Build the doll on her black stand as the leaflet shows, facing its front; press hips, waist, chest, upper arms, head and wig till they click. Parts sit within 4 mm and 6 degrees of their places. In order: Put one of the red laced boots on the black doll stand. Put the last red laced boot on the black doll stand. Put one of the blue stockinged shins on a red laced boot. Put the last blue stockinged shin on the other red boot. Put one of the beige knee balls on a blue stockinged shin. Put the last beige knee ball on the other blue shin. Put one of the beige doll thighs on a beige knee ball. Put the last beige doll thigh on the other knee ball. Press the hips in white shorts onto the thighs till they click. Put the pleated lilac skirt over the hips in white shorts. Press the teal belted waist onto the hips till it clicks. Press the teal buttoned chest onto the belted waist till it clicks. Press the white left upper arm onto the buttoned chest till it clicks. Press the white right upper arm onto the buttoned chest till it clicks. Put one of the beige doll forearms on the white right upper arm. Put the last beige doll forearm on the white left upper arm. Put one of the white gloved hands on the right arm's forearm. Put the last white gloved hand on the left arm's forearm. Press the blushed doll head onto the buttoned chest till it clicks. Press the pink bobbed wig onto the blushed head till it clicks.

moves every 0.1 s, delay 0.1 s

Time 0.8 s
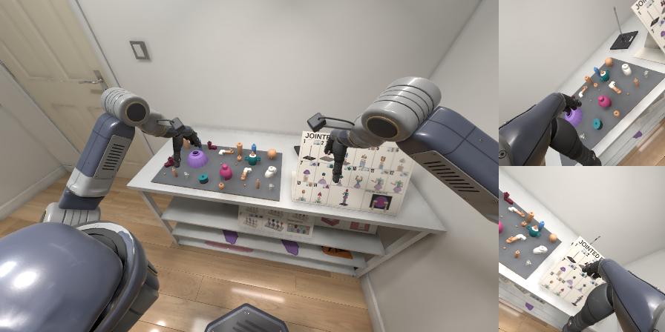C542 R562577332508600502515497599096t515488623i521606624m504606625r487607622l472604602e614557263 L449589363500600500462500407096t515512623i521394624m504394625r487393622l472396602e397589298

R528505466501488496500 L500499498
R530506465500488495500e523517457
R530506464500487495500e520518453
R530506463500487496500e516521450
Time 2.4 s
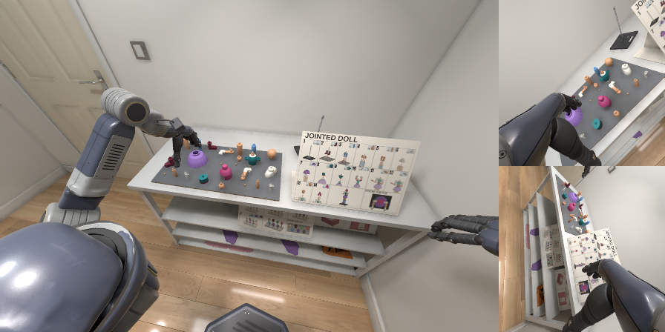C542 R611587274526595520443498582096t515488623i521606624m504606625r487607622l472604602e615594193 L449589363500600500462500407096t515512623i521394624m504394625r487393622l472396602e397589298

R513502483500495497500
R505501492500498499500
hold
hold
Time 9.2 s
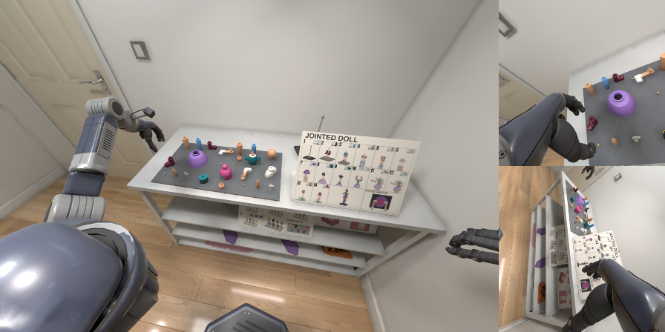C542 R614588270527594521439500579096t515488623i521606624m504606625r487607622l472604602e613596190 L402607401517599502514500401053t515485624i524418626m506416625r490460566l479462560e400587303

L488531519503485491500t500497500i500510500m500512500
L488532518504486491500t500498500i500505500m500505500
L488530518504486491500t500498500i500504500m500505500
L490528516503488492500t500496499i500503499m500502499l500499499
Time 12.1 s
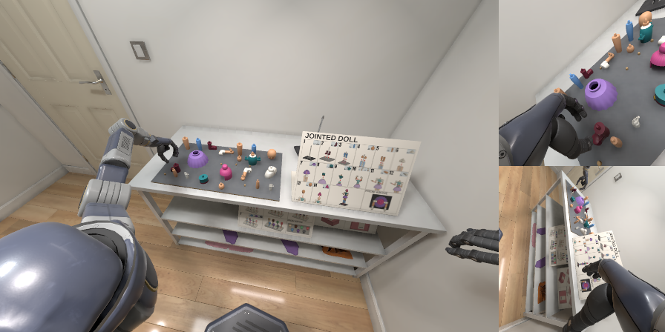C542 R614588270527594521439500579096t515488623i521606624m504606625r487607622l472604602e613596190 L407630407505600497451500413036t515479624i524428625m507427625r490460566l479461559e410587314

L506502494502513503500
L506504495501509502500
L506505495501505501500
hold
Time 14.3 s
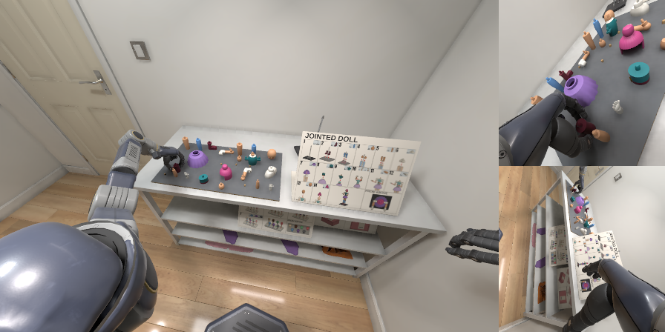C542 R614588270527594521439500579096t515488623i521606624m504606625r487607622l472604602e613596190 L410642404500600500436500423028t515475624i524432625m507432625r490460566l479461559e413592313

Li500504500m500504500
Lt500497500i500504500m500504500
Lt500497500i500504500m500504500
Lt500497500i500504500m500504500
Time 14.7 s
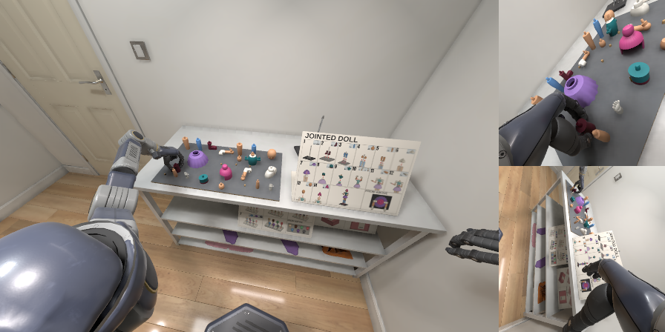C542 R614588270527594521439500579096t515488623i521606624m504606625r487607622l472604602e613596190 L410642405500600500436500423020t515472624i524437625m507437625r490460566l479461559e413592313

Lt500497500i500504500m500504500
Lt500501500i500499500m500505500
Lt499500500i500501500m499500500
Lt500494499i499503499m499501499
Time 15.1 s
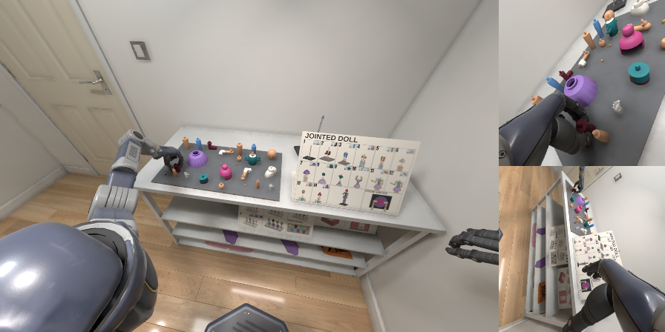C542 R614588270527594521439500579096t515488623i521606624m504606625r487607622l472604602e613596190 L410642405500600500436500423017t515472624i524438625m507441626r490460566l479461559e413592313

Lt501488497i499505498m499503498r500500497l500500497
L500498499t501493498i499503499m500503498l501500497
L500494499t501493498i499504499r500500497
L500488499t501493498i499505499m500504498r500500497l501499498
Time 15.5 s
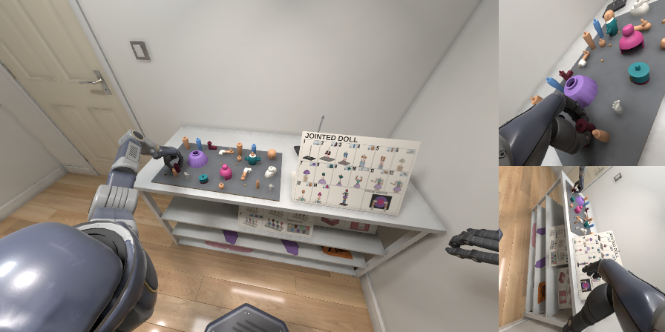C542 R614588270527594521439500579096t515488623i521606624m504606625r487607622l472604602e613596190 L410642404500600500436500423015t515470624i524439625m506440625r490460563l479461557e413591313

L500482499t501491498m500504499l501499498
L500480499r500500497l500500498
L500487499r500499497l500500498
Li499506498m500505498l500500498
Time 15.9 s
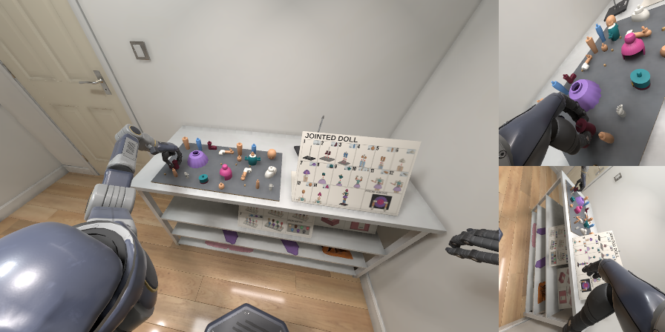C542 R614588270527594521439500579096t515488623i521606624m504606625r487607622l472604602e613596190 L410635405500600500436500423015t515470624i523439625m506440625r490460560l479460555e411590313

Lt501490497r500499498l500499498
Lr500499498l500499498
L501497499t501489497e497498498
L502488499500497500500r500499499
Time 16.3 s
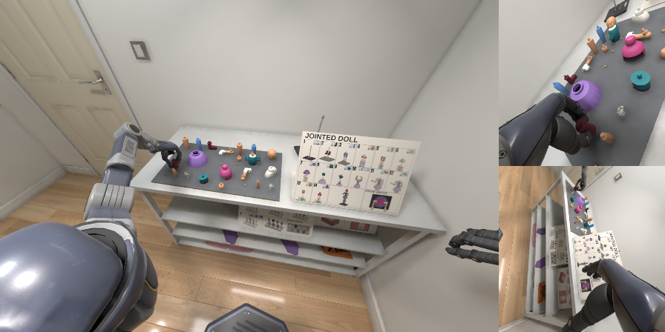C542 R614588270527594521439500579096t515488623i521606624m504606625r487607622l472604602e613596190 L410634404500600500436500423015t515470624i523439625m506441625r490459557l478459552e411589313

L505478501500494500500r500499499l500499499
L515472506500491500500i499506498
L524471510500487500500t501488497r500499499
L534477514500485500500i499507498
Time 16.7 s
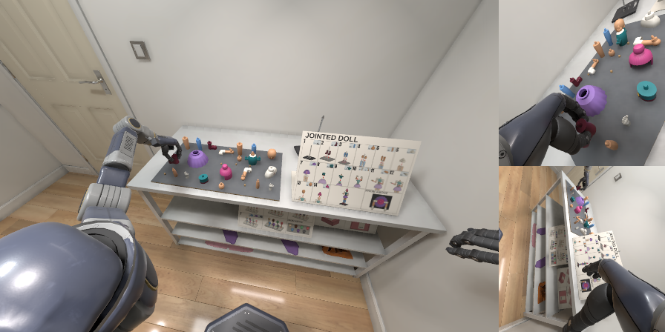C542 R614588270527594521439500579096t515488623i521606624m504606625r487607622l472604602e613596191 L415625407500600500445500416014t515470624i523439625m506441625r490458556l478458551e410589312

L540485517500484500500t501487497m500506498
L543493518500483500500
L544499518500483500500
L544506518501484500500
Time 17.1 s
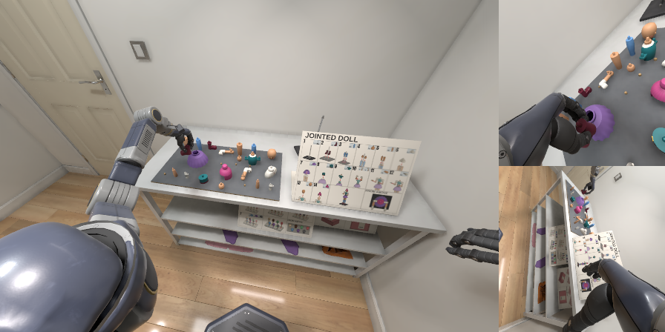C542 R614588270527594521439500579096t515488623i521606624m504606625r487607622l472604602e613596190 L433619414500600500468500405014t515469624i524439625m507441625r490457556l478458551e416589317

L543511518501484500500e522498515
L541516517500484500500
L536519515500484500500
L529522511501486500500
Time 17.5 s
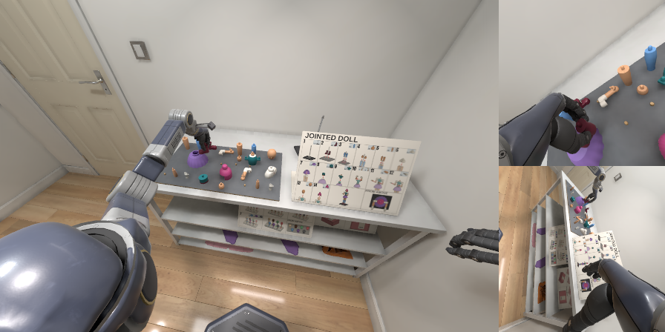C542 R614588270527594521439500579096t515488623i521606624m504606625r487607622l472604602e613596190 L451626422500600499492499400014t515469624i524439625m507441625r490457556l478458551e427589323

L520522508501489500500
L511520504500492500500
L505517501500494500500
L502509500
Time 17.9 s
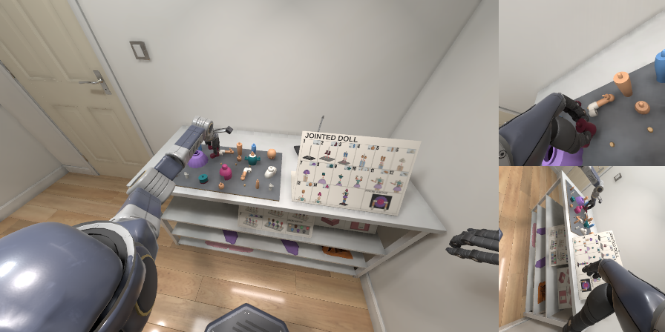C542 R614588270527594521439500579096t515488623i521606624m504606625r487607622l472604602e612596190 L459635425500600500507500400014t515469624i524439625m507441625r490457556l478458551e434591325

L500502499501499500500
hold
L499499499
hold
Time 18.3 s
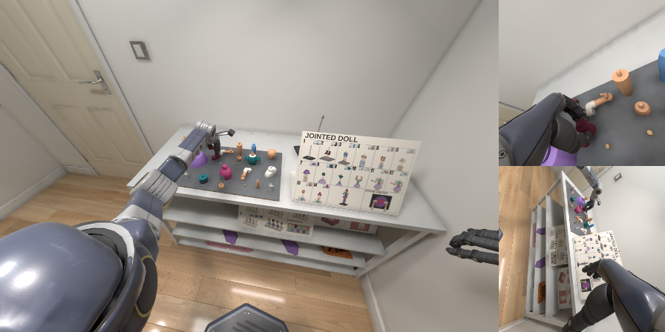C542 R614588270527594521439500579096t515488623i521606624m504606625r487607622l472604602e612596190 L459637425500600500509500400014t515469624i524439625m507441625r490457556l478458551e434591325

hold
L499501499
L499504498
L499507498499500500500
L499508499
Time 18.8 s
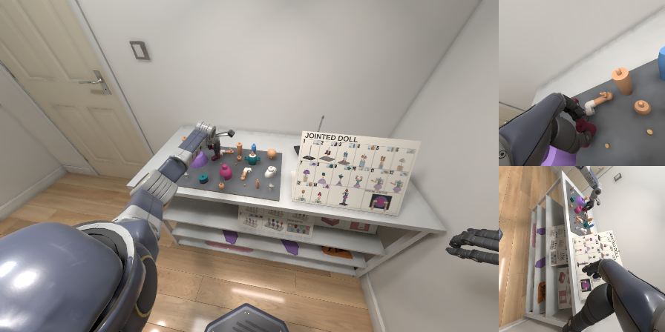C542 R614588270527594521439500579096t515488623i521606624m504606625r487607622l472604602e612596190 L459639425500600500509500400014t515469624i524439625m507441625r490457556l478458551e435592325

L500508499
L500507499
L499504499
hold
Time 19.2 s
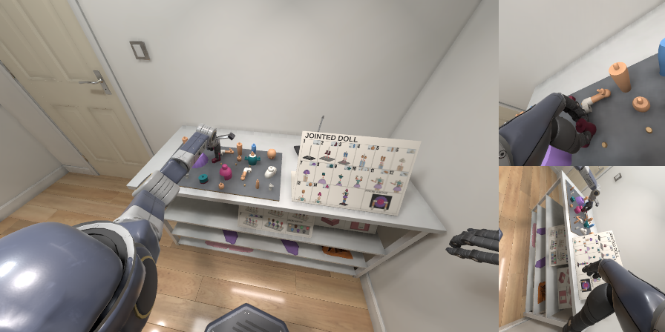C542 R614588270527594521439500579096t515488623i521606624m504606625r487607622l472604602e612596190 L459642425500600500509500400014t515469624i524439625m507441625r490457556l478458551e435593325

hold
Lt501494498i500503499m500503498
Lt500501500i500501500m500501500
Lt500501500i500498500m500498500
Lt500502500i500497500m500497500
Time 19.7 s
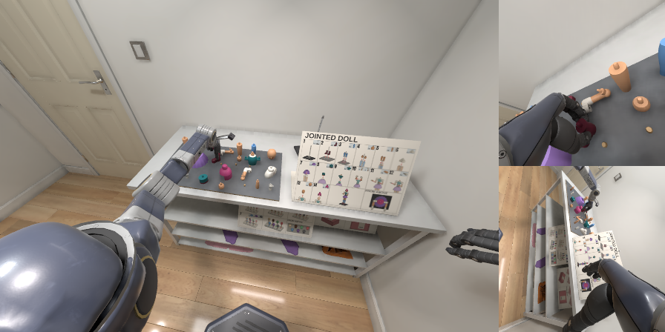C542 R614588270527594521439500579096t515488623i521606624m504606625r487607622l472604602e612596190 L459642425500600500509500400016t515471624i524439625m507440625r490457556l478458551e435593325

Lt500503500i500496500m500495500
Lt500508500i500492500m500490500r500501502l500501501
Lt500505500r500503503l501502505
Lr500502506l500501503
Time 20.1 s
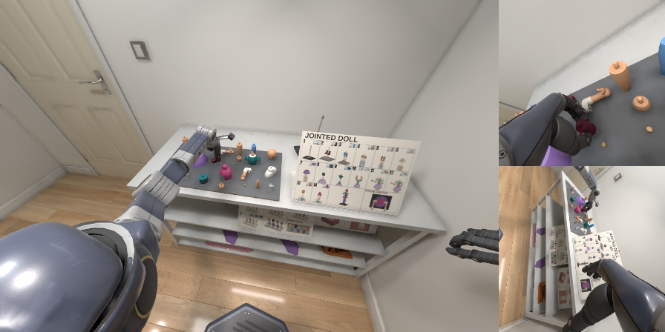C542 R614588270527594521439500579096t515488623i521606624m504606625r487607622l472604602e612596190 L459642425500600499509499400028t515476624i524433625m507433625r490458557l478459551e435593325

Lr500501504l501502506
Lr500500503
L500493499r500500502
L500482498r500500502l500500502
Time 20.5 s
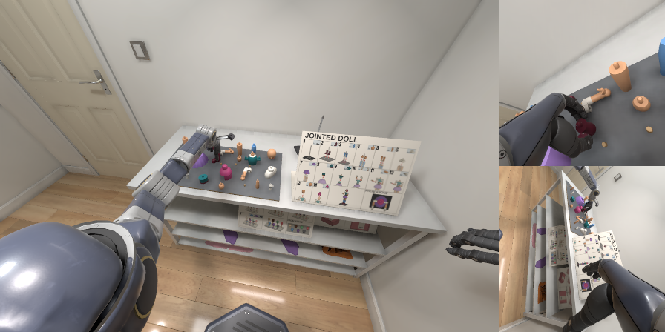C542 R614588270527594521439500579096t515488623i521606624m504606625r487607622l472604602e612596190 L459642425500600499509499400033t515477624i524430625m507429625r490460562l479461558e435592325

L499469496r500500502
L498460492r500500502e488488501
L497458485r500500502e483490497
L495460476e480496493
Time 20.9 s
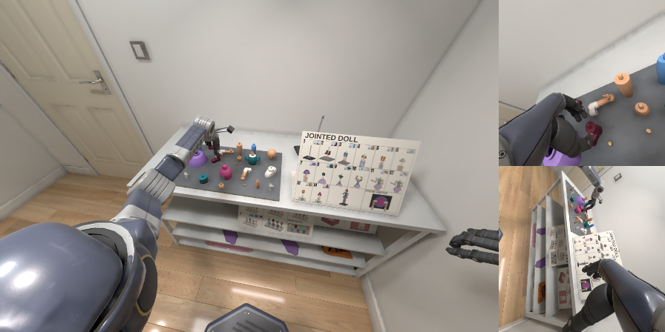C542 R614588270527594521439500579096t515488623i521606624m504606625r487607622l472604602e612596190 L459627423500600500509500400033t515477624i524430625m507429625r490460564l478461559e429589324

L495465471e480499491
L495472471e482500491
L496478477r500500501
L498483484
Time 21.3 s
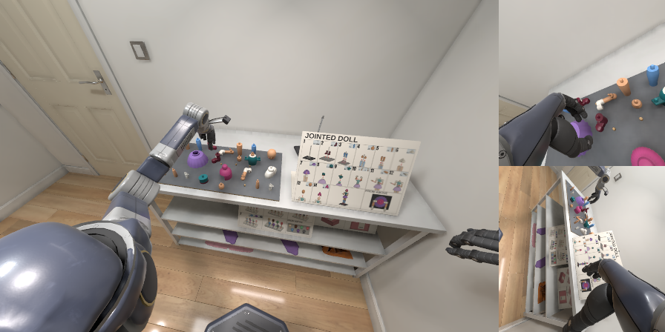C542 R614588270527594521439500579096t515488623i521606624m504606625r487607622l472604602e613596190 L457613411500600500509500400033t515477624i524430625m507429625r490460565l478461559e421589320

L499488490
hold
hold
hold
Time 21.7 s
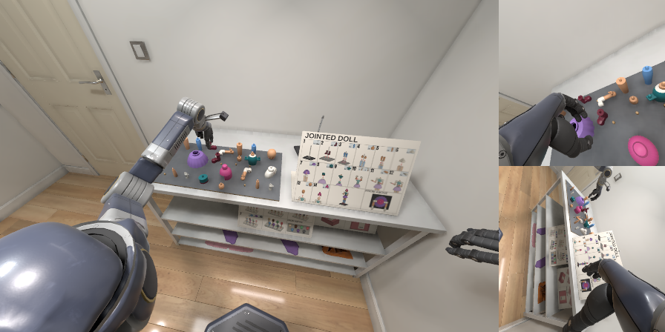C542 R614588270527594521439500579096t515488623i521606624m504606625r487607622l472604602e613596190 L456609408500600500509500400033t515477624i524430625m507429625r490460566l478461559e420588320

hold
hold
B506502494
B516506483
B528509472
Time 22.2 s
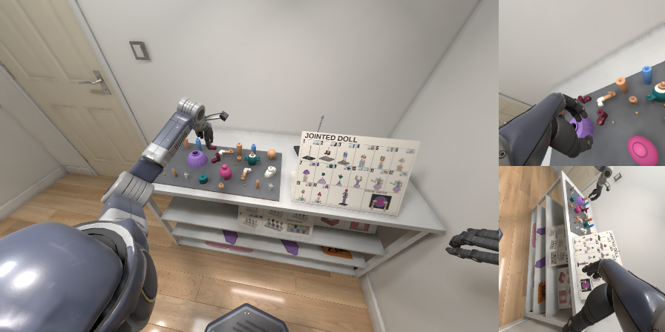C542 R614588271527594521439499579096t515488623i521606624m504606625r487607622l472604602e613596192 L456609409500600500509500400033t515477624i524430625m507429625r490460566l478461559e421589324

B538512462
B546514454
B551516448
B554517445
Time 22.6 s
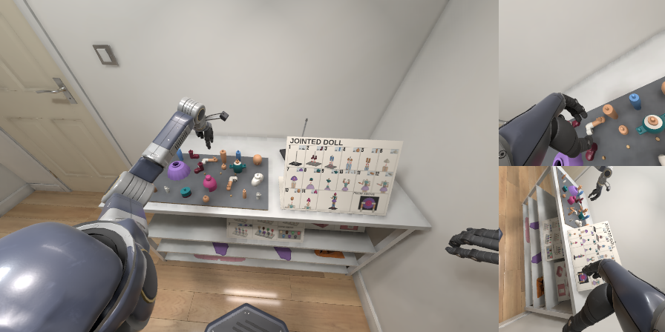C542 R614588270527594521439500579096t515488623i521606624m504606625r487607622l472604602e612596191 L456610408500600500509500400033t515477624i524430625m507429625r490460566l478461559e423588325

B554516445
B552515447
B548515451
B541513458
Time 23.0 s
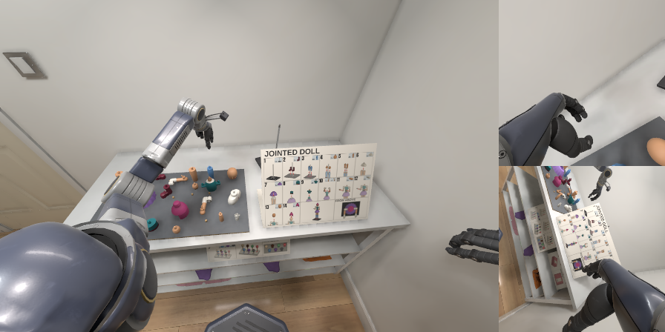C542 R614588270527594521439500579096t515488623i521606624m504606625r487607622l472604602e612596190 L456610408500600499509499400033t515477624i524430625m507429625r490460566l478461559e422588324

B532510467
B522507478
B510504489
hold
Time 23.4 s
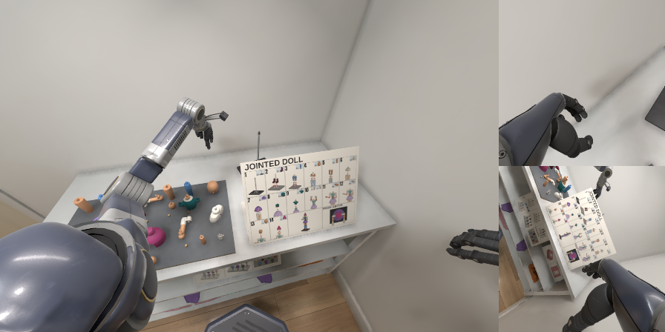C543 R614588269527594521439500579096t515488623i521606624m504606625r487607622l472604602e612596189 L456610407500600499509499400033t515477624i524430625m507429625r490460566l478461559e420588319

hold
hold
hold
hold
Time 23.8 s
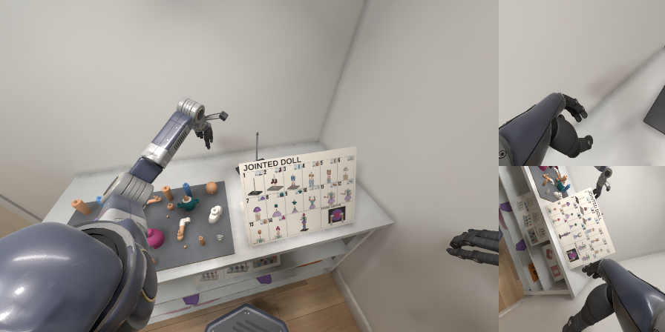C542 R614588270527594521439499579096t515488623i521606624m504606625r487607622l472604602e613596191 L456609408500600500509500400033t515477624i524430625m507429625r490460566l478461559e420588321

hold
hold
L492499491t500501500i500498500m500499500
L483501483500501499500
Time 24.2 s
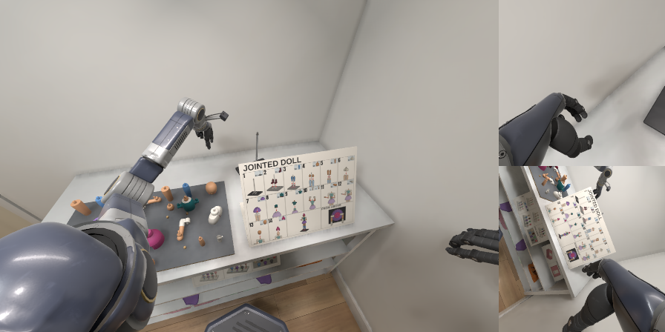C542 R614588270527594521439500579096t515488623i521606624m504606625r487607622l472604602e612596190 L456609408500600500509500400033t515477624i524430625m507429625r490460566l478461559e419589319

L475505476500506496500
L470507472500511493500t500501500
L467507470500513491500
L466508469500514490500e480518465
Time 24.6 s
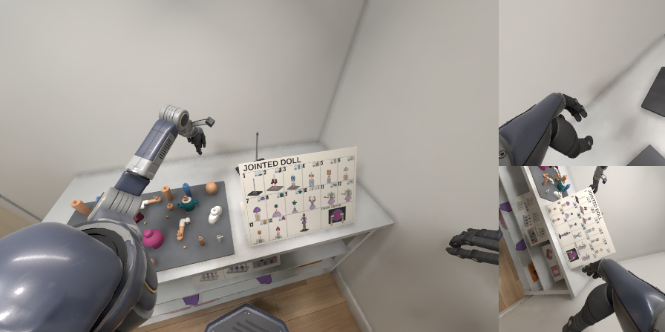C542 R614588270527594521439500579096t515488623i521606624m504606625r487607622l472604602e613596190 L445612397507600499498500400035t515478624i524428625m507428625r490460566l478461559e410598306

L466509469499514490500e483515467
L466510469498514490500e488513472
L467510469497514490500e491510476
L467510469497514490500e492505480
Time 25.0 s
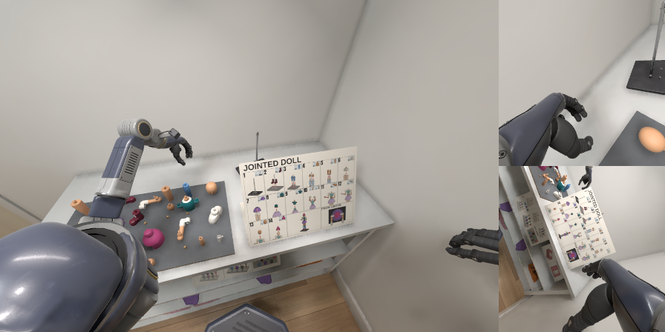C542 R614588270527594521439500579096t515488623i521606624m504606625r487607622l472604602e613596191 L430616384521598495477500403036t515479624i524428625m507428625r490460566l478461559e404604293

L466510469497515490500
L466511469496515491500
L467511470496514491500
L467511470495514491500
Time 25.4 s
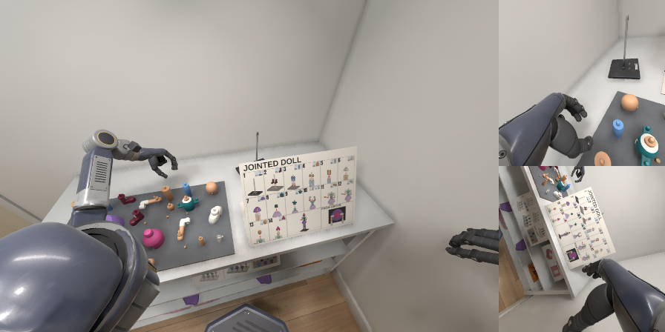C542 R614588270527594521439500579096t515488623i521606624m504606625r487607622l472604602e613596191 L416621370533593484456500410036t515479624i524428625m507428625r490460566l478461559e400604288

L467511470495514492500
L467511470495514493500
L468512470494514493500
L470512472494514493500
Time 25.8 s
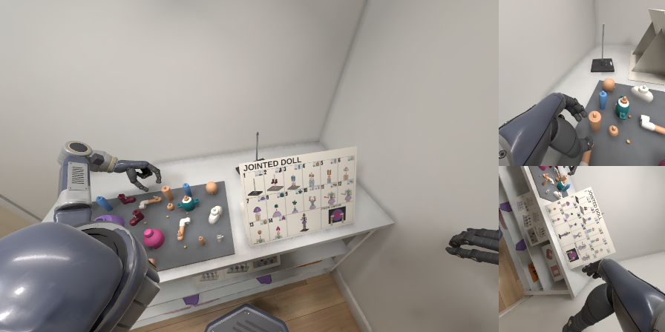C542 R614588270527594521439500579096t515488623i521606624m504606625r487607622l472604602e613596191 L401626357540586469438501422036t515479624i524428625m507428625r490460566l478461559e397598289

L473512475495511495500
L477510478496507497500
L483509482498504499500
L488508487
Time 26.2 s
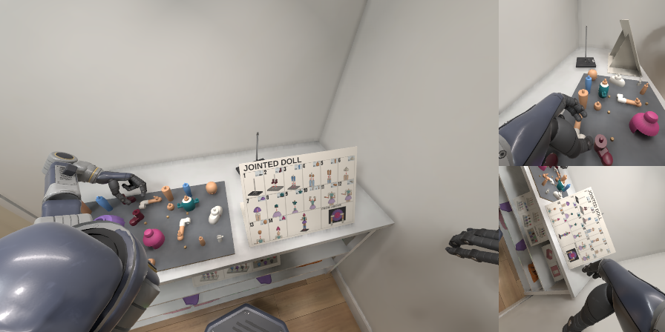C542 R614588270527594521439500579096t515488623i521606624m504606625r487607622l472604602e613596191 L390631346541581458427501431036t515479624i524428625m507428625r490460566l478461559e395590293

L494505493
hold
hold
hold
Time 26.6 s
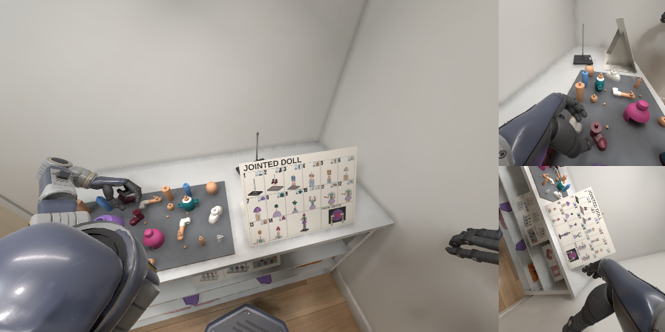C542 R614588270527594521439500579096t515488623i521606624m504606625r487607622l472604602e613596191 L387633344540581457427500432036t515479624i524428625m507428625r490460566l478461559e395590293

L500499499
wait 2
L505507495500502500500
L510514491500504500500
L511517489e501516486
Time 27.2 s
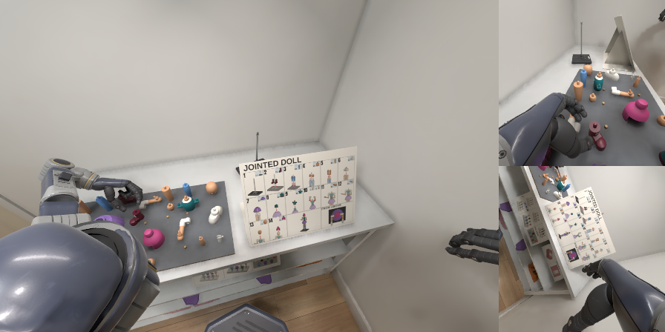C542 R614588270527594521439500579096t515488623i521606624m504606625r487607622l472604602e613596191 L389636342539581456425500434036t515479624i524428625m507428625r490460566l478461559e395593291

L509516490
R500500499 L506511493
L503506496
L501502498
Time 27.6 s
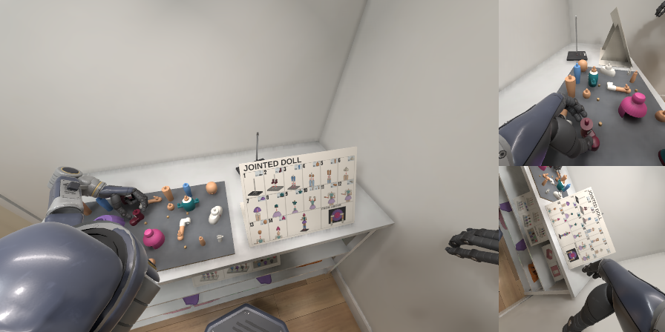C542 R614588270527594521439500579096t515488623i521606624m504606625r487607622l472604602e613596191 L392641339538581456424500435036t515479624i524428625m507428625r490460566l478461559e396598287

hold
hold
Lt500496500i500505500m500504500
Lt500495500m500505500
Lt500495500i500505500m500505500
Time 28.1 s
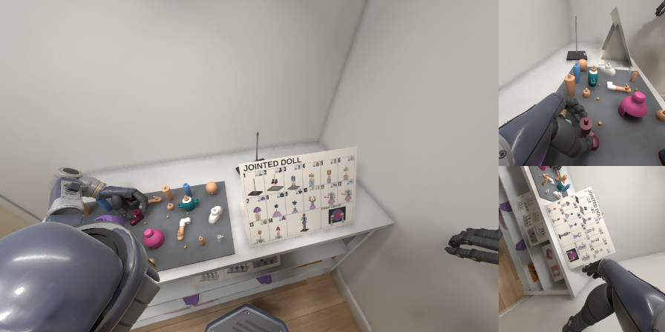C542 R614588270527594521439500579096t515488623i521606624m504606625r487607622l472604602e613596191 L392642339539581456424500435030t515476624i524431626m507431625r490460566l478461559e396598287

Lt500496500i500506500m500505500
Lt500496500i500505500m500505500
Lt500496500i500506500m500505500
Lt500496500i500506500m500505500
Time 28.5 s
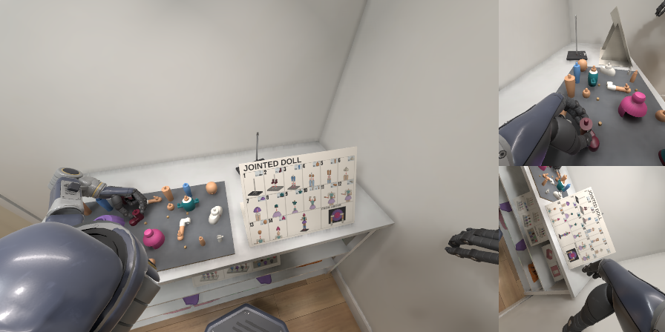C542 R614588270527594521439500579096t515488623i521606624m504606625r487607622l472604602e613596191 L392642339539581456424500435019t515471624i524437626m507437625r490460566l478461559e396598287

Lt500501500i500501500m500505500
Lm500505500
Lt500497499i499503499m500501499
Lt501490498i499506499m499502499r500500499
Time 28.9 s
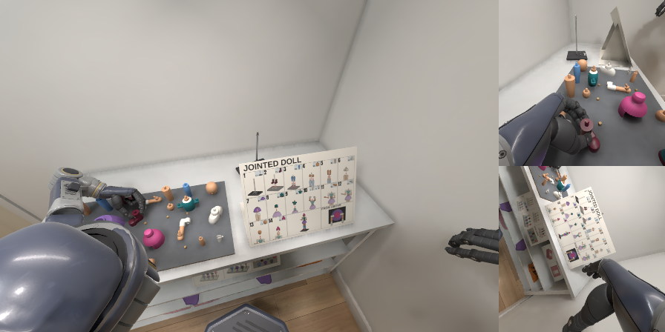C542 R614588270527594521439500579096t515488623i521606624m504606625r487607622l472604602e613596191 L392641339539581456424500435018t515473625i524438626m507441626r490460566l478461559e396598287

Lt501486497i499508498m499503498r500500497l501500497
L500499499
L500494499m500504498r500500497
L500488499r500500497l501500498
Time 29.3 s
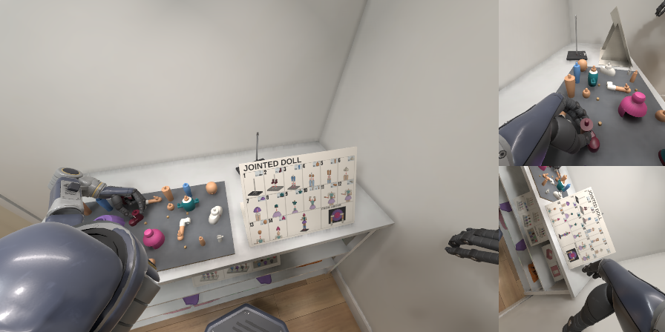C542 R614588270527594521439500579096t515488623i521606624m504606625r487607622l472604602e613596191 L392641339539581456424500435015t514470624i524439626m506441625r490460563l479461557e396598287

L500483499m500505498r500500497l501500498e494494495
L501481499t502487497i498508498r500500497l500500498e491490493
L501487499r500500497l500500498
Ll500500498
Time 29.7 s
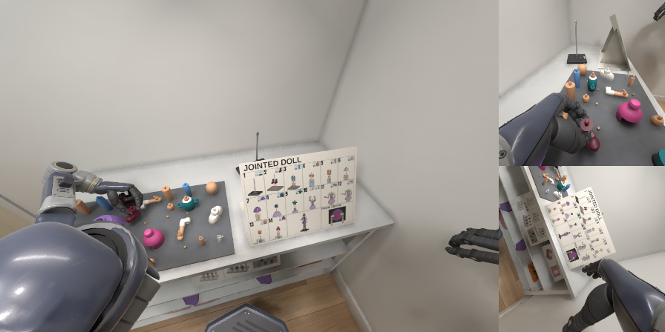C542 R614588270527594521439500579096t515488623i521606624m504606625r487607622l472604602e613596191 L392634339538581456424500435015t514470625i524439626m506441625r491460560l479461554e393595284

Lt502487496r500499498l500499498
L500500499i498509497r499499498
L501498499t502486496l500499499
L509492503r499499499l500499499
